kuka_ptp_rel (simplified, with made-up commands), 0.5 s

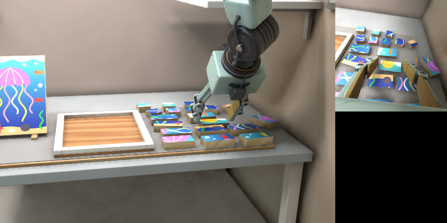R joints 50 54 100 96 31 41, 765 -618 797, 67 -1 -74, -1 -100 0, 92. Torso joints 76. Base. Camera -298 -250 1164, 93 -20 -31, -20 -98 2

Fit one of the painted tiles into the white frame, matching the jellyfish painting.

PTP_REL {A1 -0.04, A2 0.33, A3 0.06, A4 0.93, A5 -0.06, A6 -0.79}
